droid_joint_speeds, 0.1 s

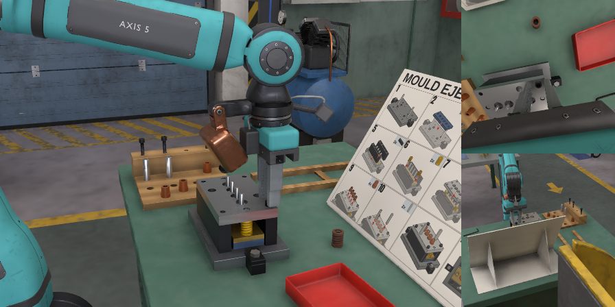R joints 10 -22 125 0 76 167, 426 -66 103, 1 -1 -100, 5 -100 1, 25. Camera 171 -744 431, 26 91 -34, 96 -27 -1

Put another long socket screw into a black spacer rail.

[-0.33, -0.05, -0.09, 0.00, 0.15, -0.03, 0.77]
